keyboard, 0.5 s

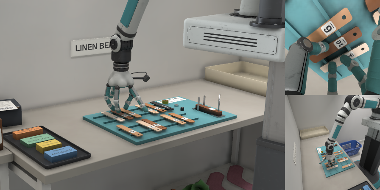R -69 543 1763, 1 100 0, -77 0 -64, 33, tips 0 -24 146, 110 -36 132, 14 20 146, -15 20 146, -113 -37 129. Camera 596, 1 27 96, 100 -3 0

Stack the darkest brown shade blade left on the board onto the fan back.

> d3 f21 x3 thumb 0 -1 3 index 2 -1 -2 middle 1 1 3 ring -1 2 2 little -1 -1 -2
